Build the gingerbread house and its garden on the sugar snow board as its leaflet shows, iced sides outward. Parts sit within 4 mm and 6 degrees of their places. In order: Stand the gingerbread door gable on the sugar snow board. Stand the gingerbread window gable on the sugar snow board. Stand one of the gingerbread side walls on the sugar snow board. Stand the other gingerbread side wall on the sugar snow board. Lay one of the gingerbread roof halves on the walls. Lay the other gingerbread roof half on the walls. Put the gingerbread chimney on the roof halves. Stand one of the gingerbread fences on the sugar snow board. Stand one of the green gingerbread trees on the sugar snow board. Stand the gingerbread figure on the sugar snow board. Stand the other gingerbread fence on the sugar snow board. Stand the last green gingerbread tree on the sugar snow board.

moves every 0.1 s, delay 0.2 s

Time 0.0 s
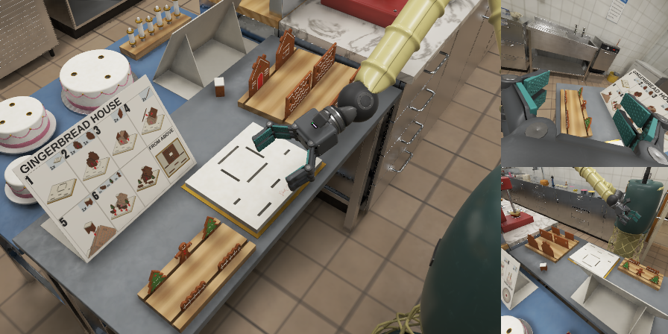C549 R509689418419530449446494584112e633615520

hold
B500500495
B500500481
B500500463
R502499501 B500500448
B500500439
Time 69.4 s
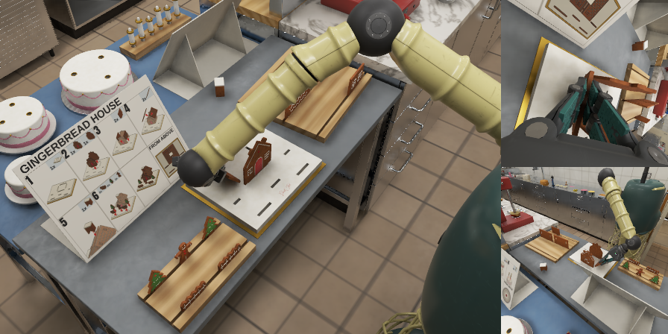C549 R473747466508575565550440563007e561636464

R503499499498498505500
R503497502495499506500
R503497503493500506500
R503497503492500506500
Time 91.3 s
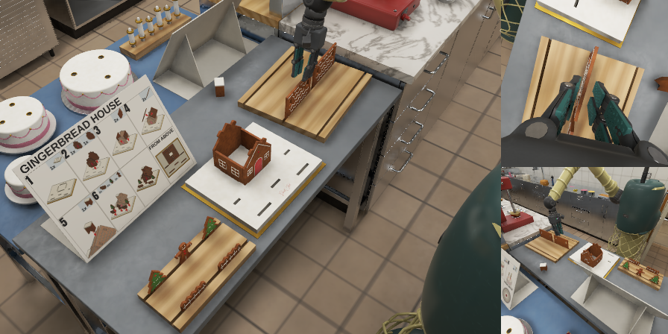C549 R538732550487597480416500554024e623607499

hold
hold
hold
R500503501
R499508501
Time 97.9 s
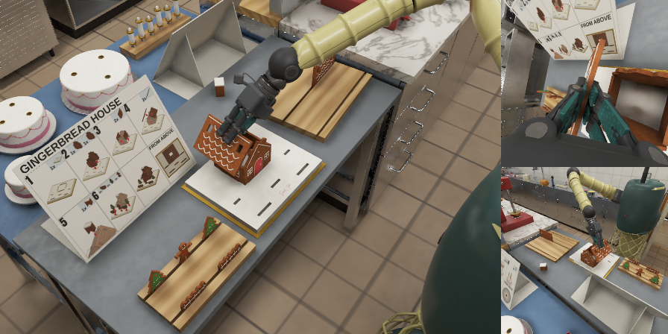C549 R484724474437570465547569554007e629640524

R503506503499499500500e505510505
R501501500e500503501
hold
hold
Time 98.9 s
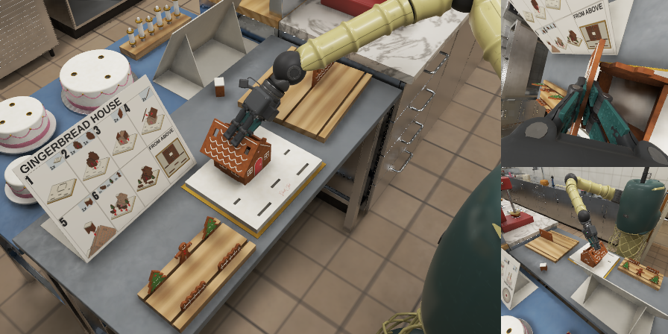C549 R488730478438568461544571555007e634653530

R502504502
R502504503
R502503503
R503503503
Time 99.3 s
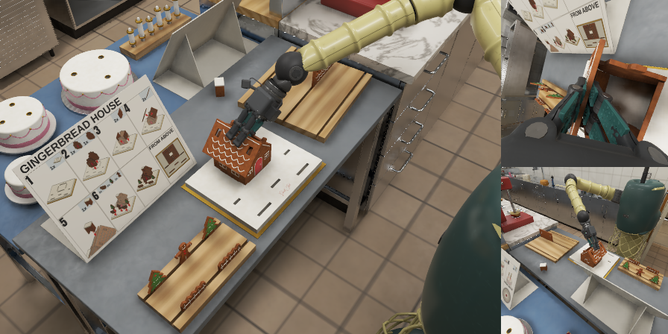C549 R489731479438568461544571555007e635654531

R502503502
R502503502
hold
R501501501
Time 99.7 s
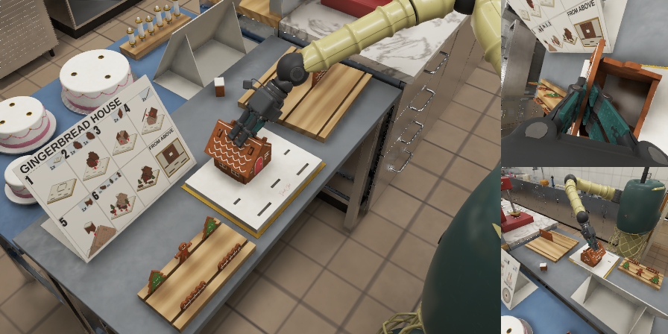C549 R490733480438568461544571555007e636655531

hold
hold
R500501500500500500512
hold
hold
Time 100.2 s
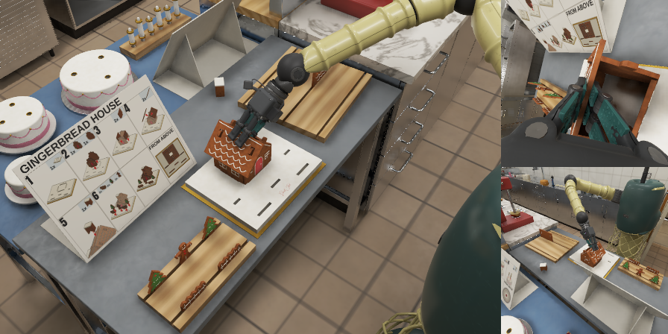C549 R490733480438568461544571555007e636656531

hold
hold
hold
R504495502
R510490505
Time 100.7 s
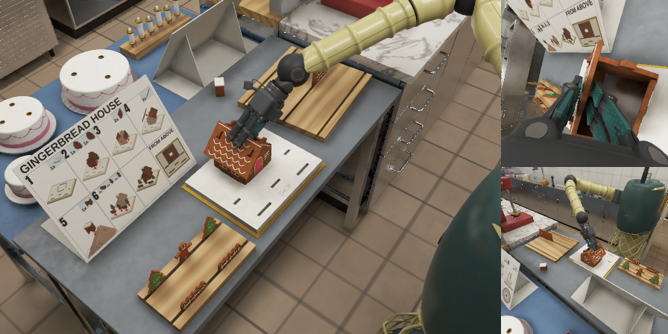C549 R490733481438568461544571555019e636656532

R517480510
R521473512
R515465508
R506461502
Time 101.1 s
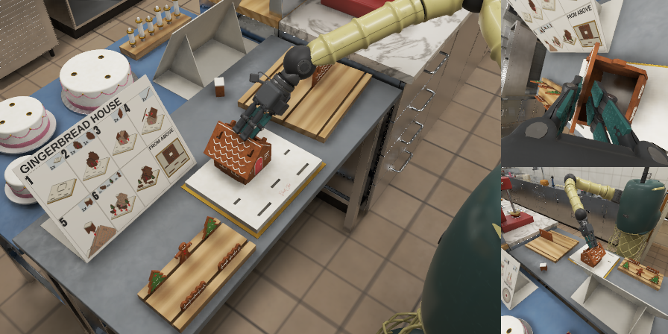C549 R497726485438568461544571555019e645653533

R497455498
R493454496
R494462496
R496475497
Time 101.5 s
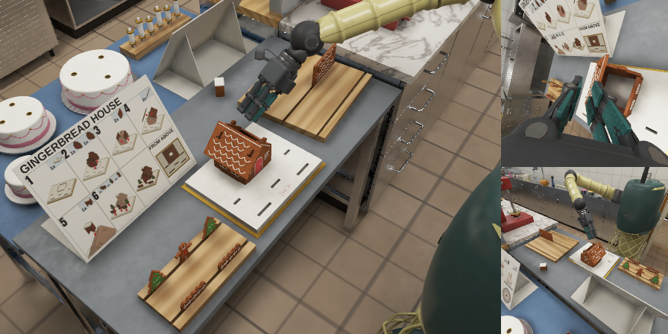C549 R497710485438568461544571555019e649648531

R498487499
hold
hold
hold
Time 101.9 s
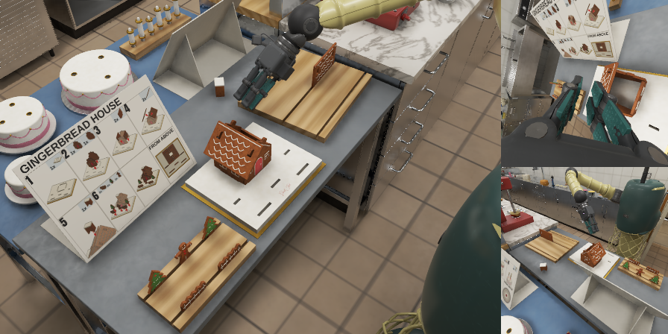C549 R496701484438568461544571555019e648642529

R499500499
R499500499500501500500
R498499498499502500500
R497498497497503499500
R496498496495503499500
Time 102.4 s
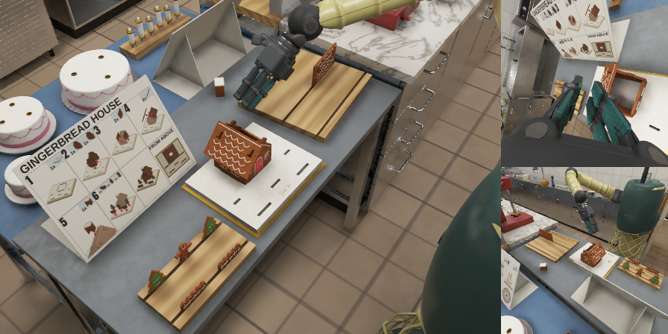C549 R496701484438568461544571555019e648642529

R495498495494504499500
R494497495492506499500
R493496494491507499500
R493496493490508499500
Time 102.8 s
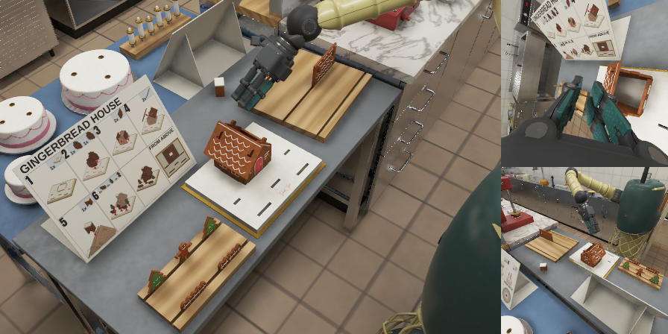C549 R494700483437567460548574548019e647642529

R491496492489509498500
R490496492487510498500
R489495492485511497500
R489495493484512497500e493492495
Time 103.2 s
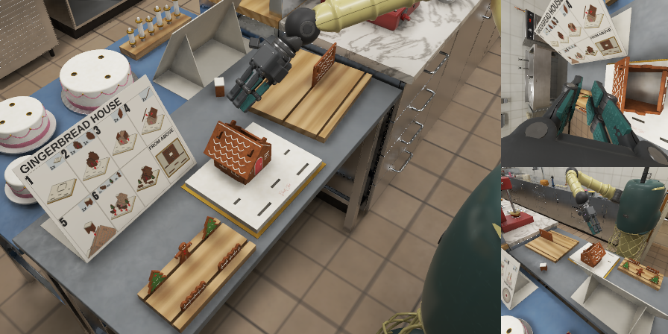C549 R491698480434562458554578530019e645641528

R488494494483513497500e492490494
R486494493482514497500e492492495
R485495494481515496500e491494496
R485494496479516495500
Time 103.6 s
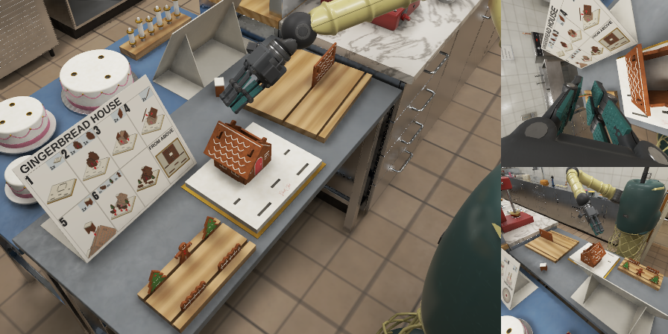C549 R486696477429555457561579501019e642638526

R485494497478517495500
R485494498477518496500
R484495500476519496500
R484496503475520495500
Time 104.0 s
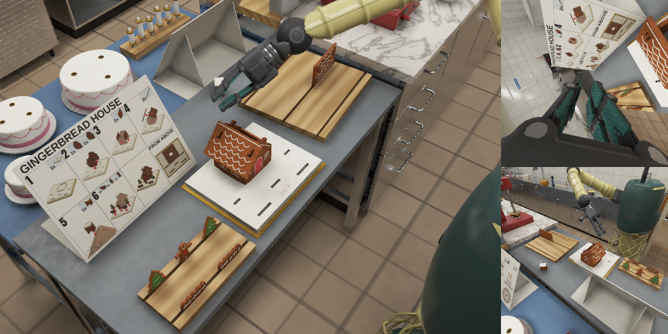C549 R480694475423548458563569463019e638635524

R483497505474520495500
R484497506473521495500
R485498509472522495500
R485498511472523496500
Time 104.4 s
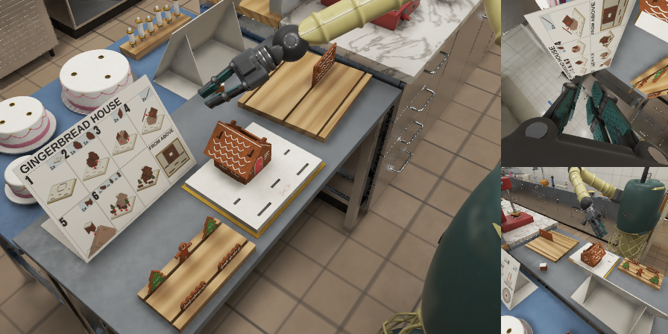C549 R473692476415540466550543425019e633632521

R486501514471524496500e487490490
R487503516471524497500e487488488
R489503519471525498500
R492504521470526499500
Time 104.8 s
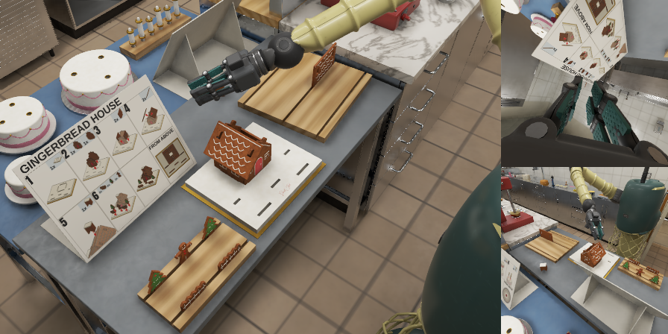C549 R466692481408535480522502402019e628628517

R494506524470528500500e487488487
R496509526471528500500e485485484
R499508526472529502500e486486485
R503509528472530503500e486487485
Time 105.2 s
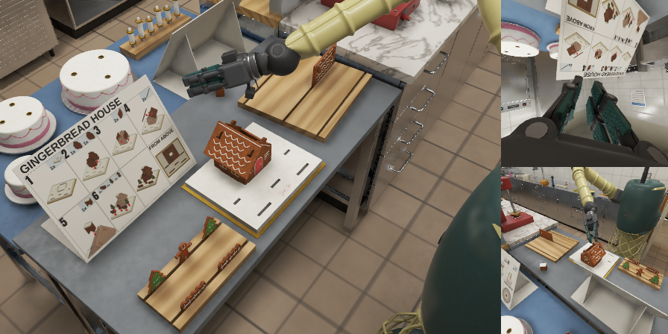C549 R462694492406533504480454414019e622623511

R507510530473530505500e486487484
R509510530474531506500e486488484
R513511530476532507500e486488484
R517511530478533509500e486488483
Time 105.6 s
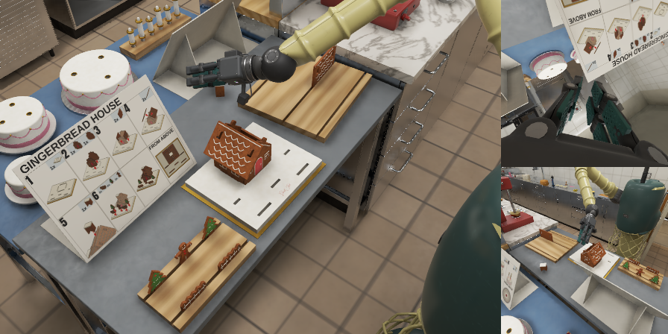C549 R463698502410535527456426449019e618619507

R520510530479533510500e486489483
R523509529481533511500e486489483
R526508528483533513500e487489483
R529508526486533514500e486491483
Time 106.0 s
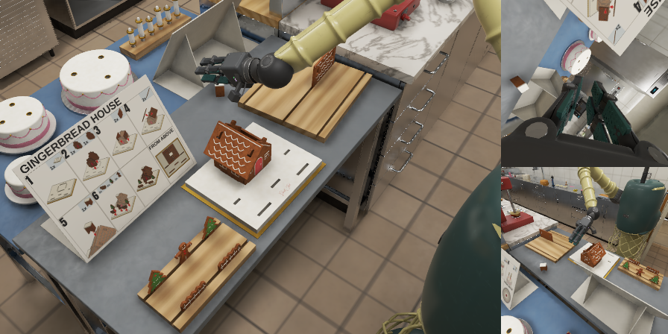C549 R470703516425539553454411501019e613615501

R531507525488532515500e487493485
R531506524490531516500e487494486
R531504523493531516500e487495487
R532504521495530516500e487497488
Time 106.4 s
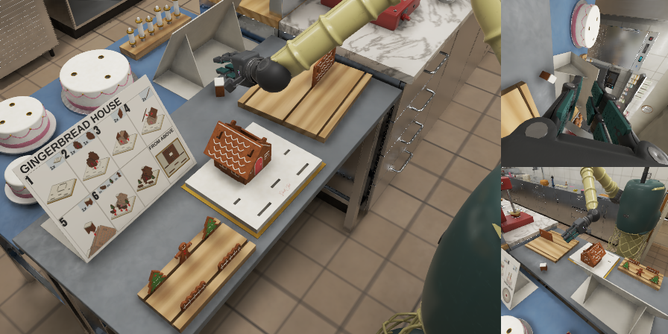C549 R484706529451541577488409540019e608611494

R531503519497528517500e488498489
R530502519499526518500e489499490
R529501518501525518500e489500491
R528500516502524518500e489501493
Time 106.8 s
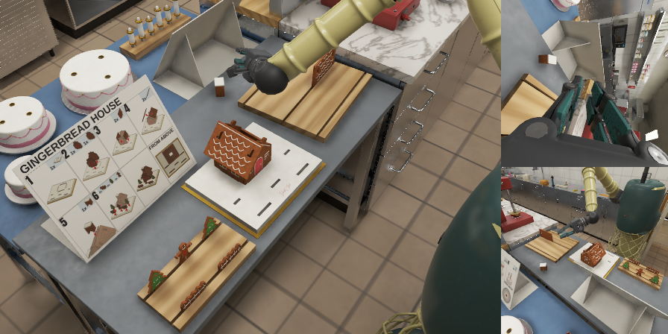C549 R495708537473538589524414544019e604610490

R526499514504522517500e489502493
R525498513505520517500e490502494
R525498512506519516500e491503495
R524497510507518516500e490503495
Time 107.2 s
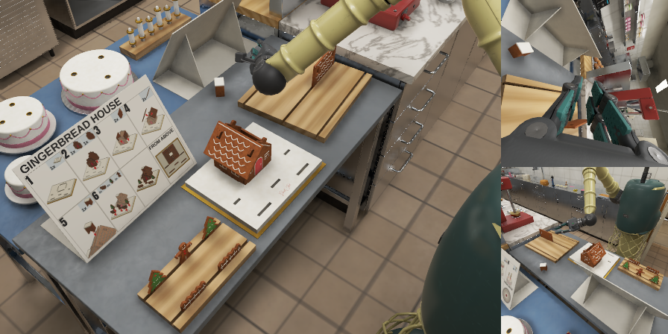C549 R508708545496532595559424528019e600610487

R522496508508517515500e490504495
R521495507509516515500e491503495
R520495506509515514500e491504495
R519495505510514513500e492503496
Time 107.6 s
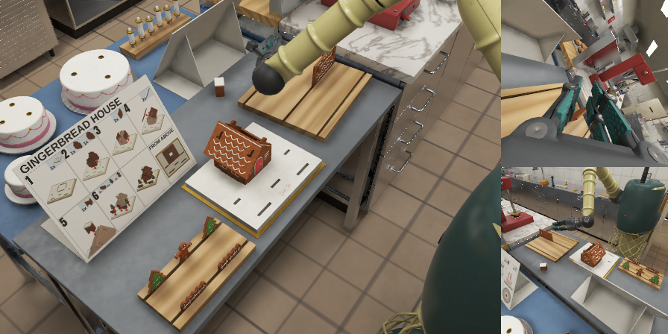C549 R518707549515524596580440503019e597610485

R517495504510512512500e492503496
R516495503510511512500e493502496
R515495502509510511500e494502496
R514494501509510510500e495502497
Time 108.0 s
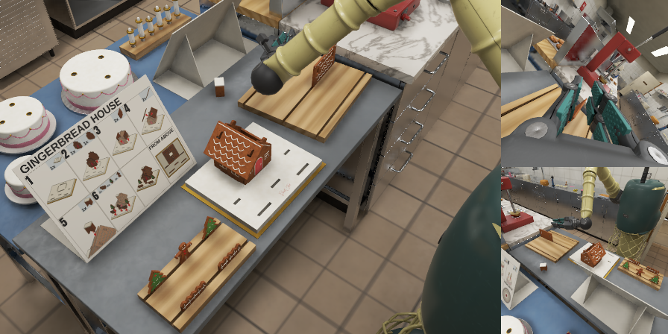C549 R526704552530515594589459478019e594611483

R513494500509509509500e495502497
R511495500509508508500e495502497
R510495500508507507500e495502497
R509495500507506506500e496501498
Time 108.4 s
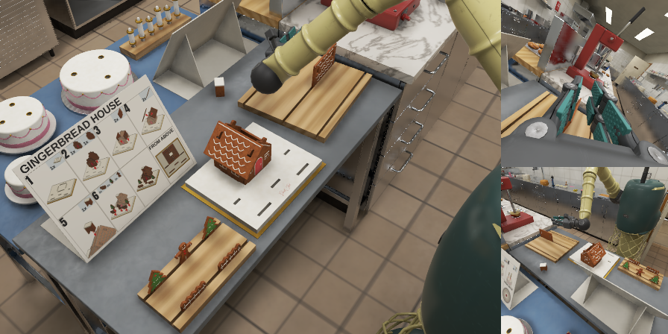C549 R533702553541508591590478462019e592612482

R508496499506505505500e497501498
R507497499506504505500e497501498
R505497499505503504500
R504497499504503503500
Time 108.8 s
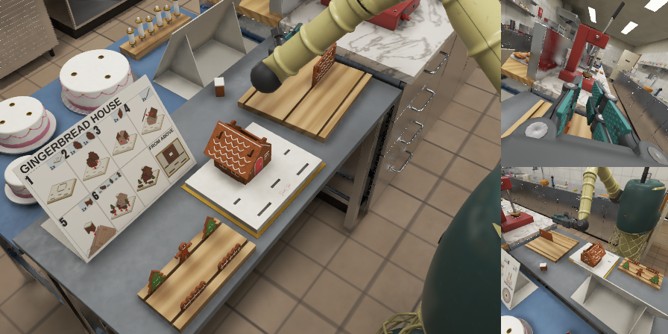C549 R537700553548503587587491452019e591612481

R503498499503503502500
R502499500502502502500
hold
R501499499501500500500
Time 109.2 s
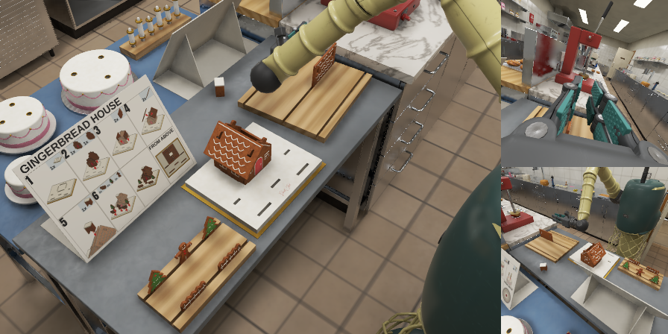C549 R539699552552501585585498448019e590613481

hold
hold
R500500500
R500499500500500500507
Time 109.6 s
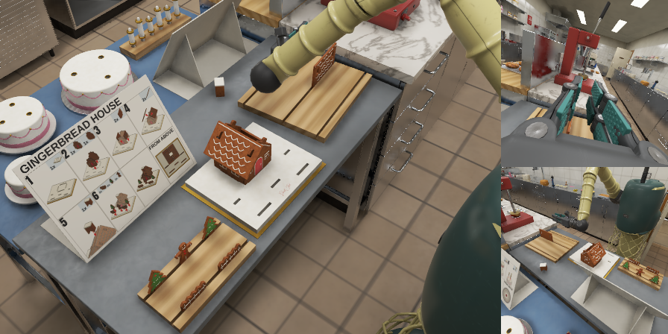C549 R539699552553500585585500447019e590613481

R501494500e499495493
R501489501e498491487
R501487502e499490486
R502490504e499492489
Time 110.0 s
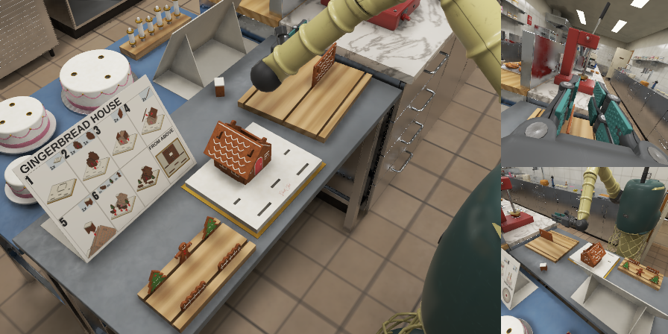C549 R539698553553500585585500447026e590612480

R504507505e496501497
R503525505
R502543504
R502552504
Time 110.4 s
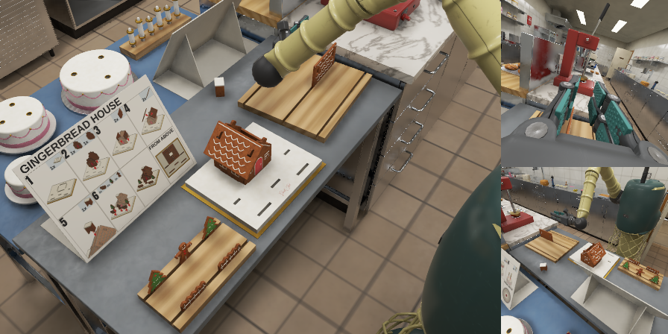C549 R540697554553500585585500447026e589610475

R502557504
R502558503
R502559503
R503558504
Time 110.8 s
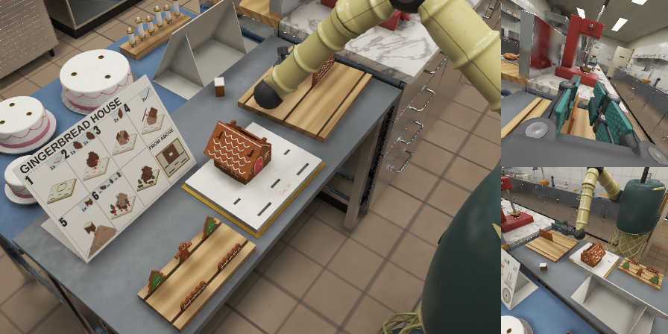C549 R541720556553500585585500447026e582623482

R504551506
R505542507
R506527508
R506515508
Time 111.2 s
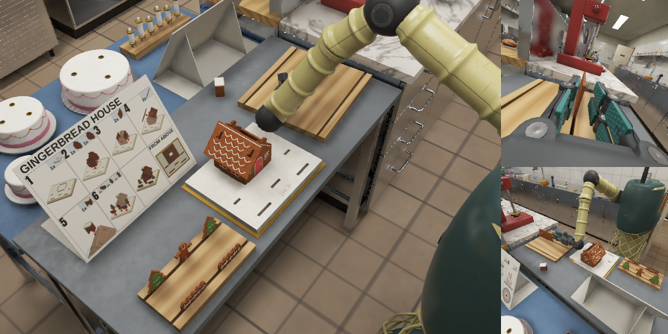C549 R543743558553499585585500447026e575641488

R504505506
hold
hold
hold
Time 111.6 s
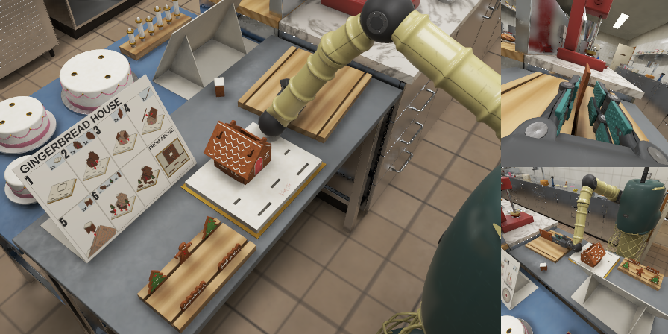C549 R545749561553500585585500447026e575647491

hold
R502499503
R505499506500501500500
R508500511
R510500514
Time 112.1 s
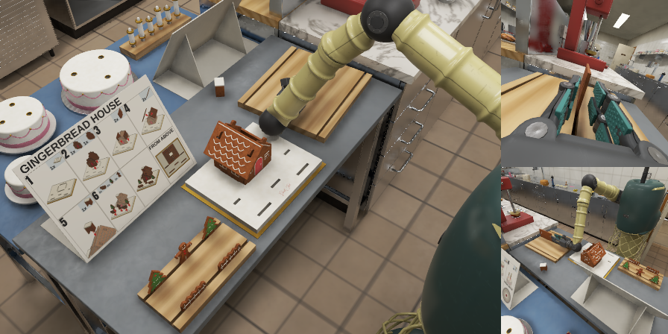C549 R545749562553500585585500447026e575647491

R508500512
R505499507
R502500503
R501500502
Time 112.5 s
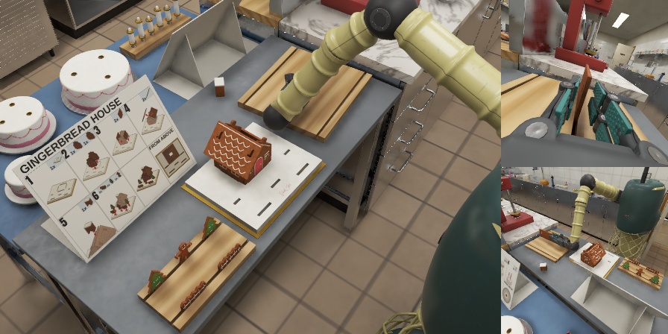C549 R548749567553500585585500447026e577647494

R501500501
hold
R500499499500500499482
hold
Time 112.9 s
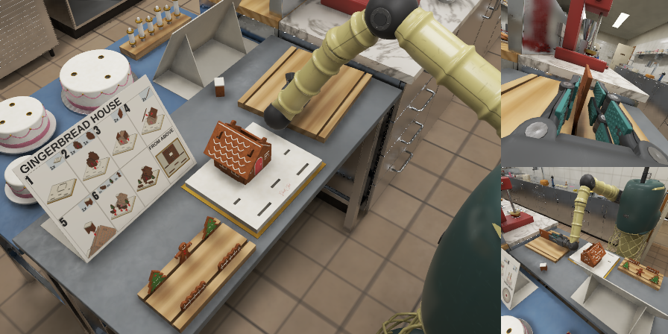C549 R549749568553500585585500447026e578647494

hold
hold
hold
hold
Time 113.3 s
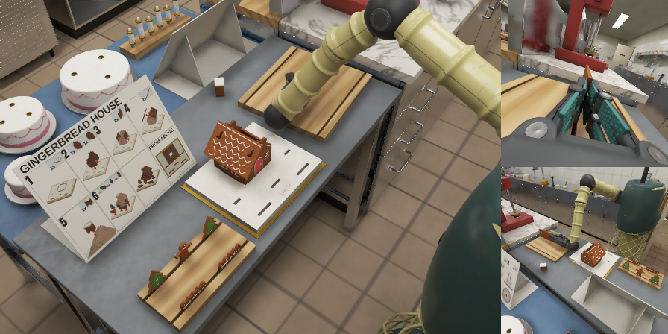C549 R549749568553499585585499447007e578647494

R500500500500500500506
hold
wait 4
R500500500500500500494
hold
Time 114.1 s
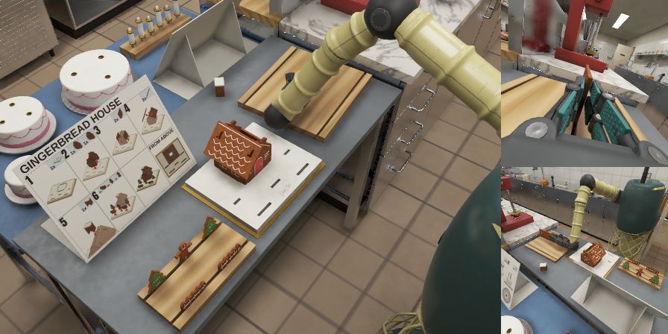C549 R549749568553499585585499447013e578647494

hold
hold
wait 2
R500493499e500493496
R500484499e502485494
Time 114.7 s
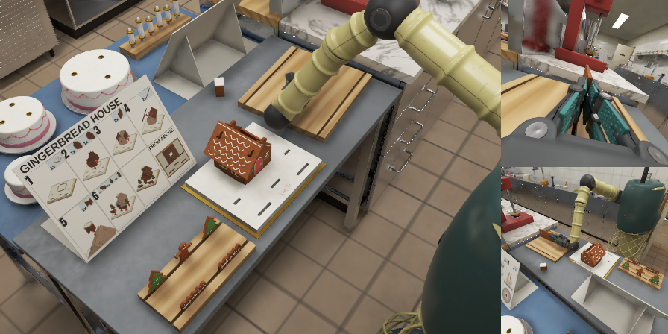C549 R549749568553499585585499447007e578648494

R500470497499499500500
R499461494499498499500
R495461482498494497500
R490466470498489494500
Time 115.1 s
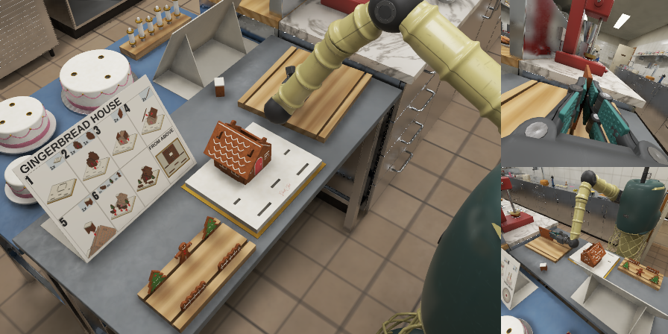C549 R549740568552500585585499448007e579641492

R486475460497483491500
R485483455496479489500
R485488454497477488500
R484490454498476487500
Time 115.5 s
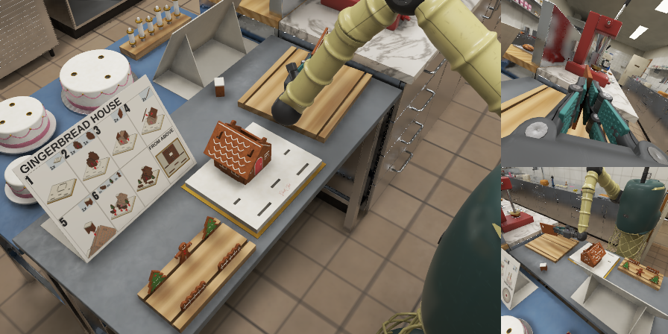C549 R544728554534500594593488466007e581625483

R484491454498476487500
R484490454499476487500e508478482
R484490454501476487500e508481485
R485491455503476487500e510483490
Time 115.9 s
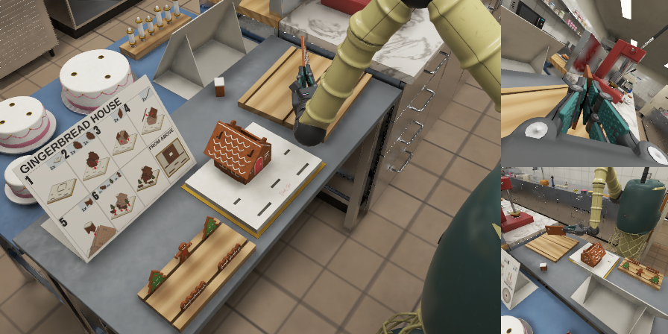C549 R538723534498500600595469501007e581612469

R484490453504476487500e510485492
R483490453505476488500
R483492454506475488500e504487485
R482496453507475489500e504492492
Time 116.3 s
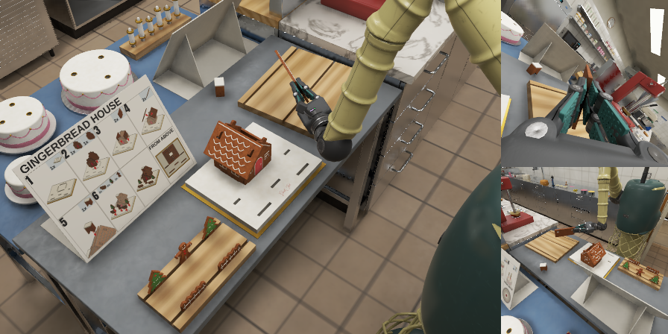C549 R531719513463500593581451532007e586604464

R479504454507476490500e495500492
R476514456508478491500e489510501
R474523459507482493500e486524518
R476528466505487496500e483531522
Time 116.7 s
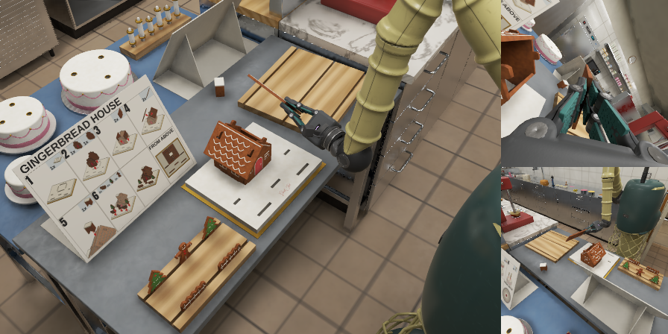C549 R524719493433500574557436551007e586601458

R481525477503492498500e481528512
R487518484e483520502
R493509491e489511499
hold
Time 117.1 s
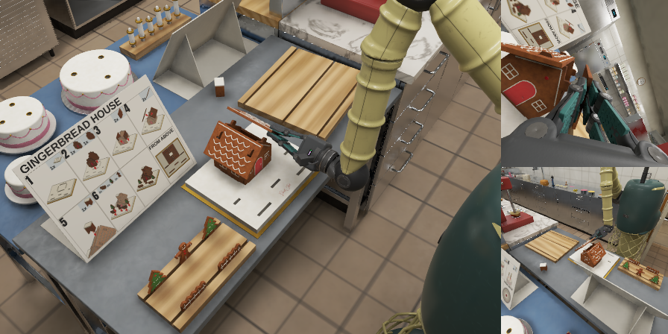C549 R515730479422500562544429555007e577613463

R500501501
hold
hold
hold
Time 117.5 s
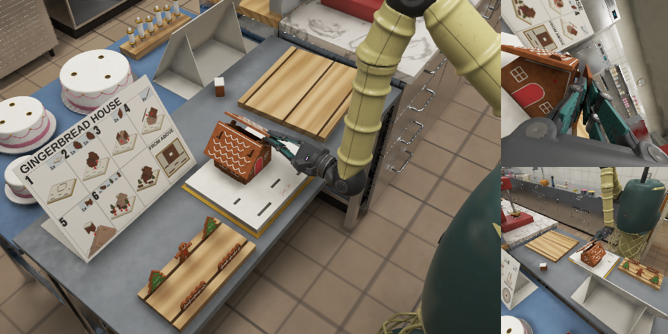C549 R514732479422500562544429555007e576614463

hold
R499500500
R497502499
R496503498500501501500
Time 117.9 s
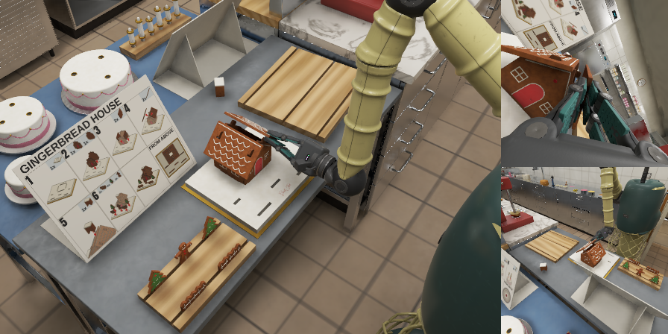C549 R514732479422500562544429555007e576614463

R497504497e499508508
R497504497e502509514
R498504498e502509515
R498503498e501508512
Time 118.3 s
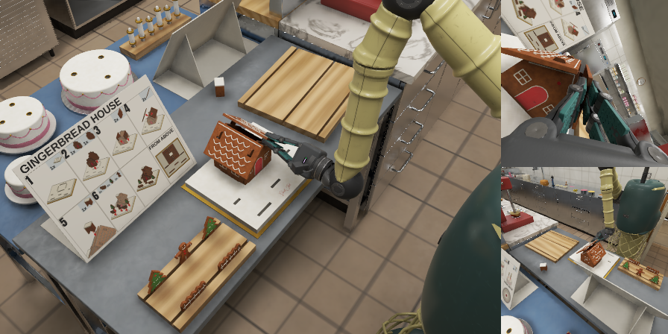C549 R513733478422500563545430555007e576616465

R498503497e499506507
R498503497e498505502
R498503497
R499502498
